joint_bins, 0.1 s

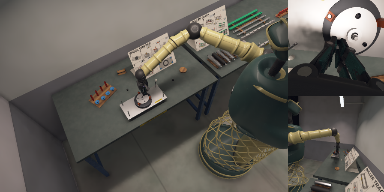R joints 106 0 55 71 -61 -65 -79, 829 169 959, 1 0 -100, 66 75 0, 8. Torso joints 707. Base. Camera 266 916 2289, 34 -44 -83, -88 -47 -11

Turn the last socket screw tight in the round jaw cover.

129 128 126 129 130 130 151 0 128 128 128 128
